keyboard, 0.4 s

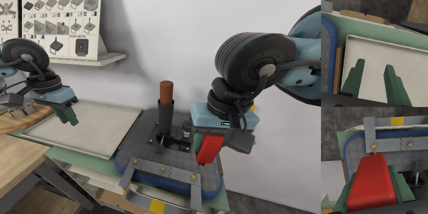R 119 242 168, -2 100 2, -100 -2 7, 42. L -318 253 279, -1 100 -1, -96 0 26, 32. Base. Head 0 35. Camera 487, 0 57 82, 100 0 0

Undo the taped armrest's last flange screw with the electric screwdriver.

R> d1 f11 s3 x10
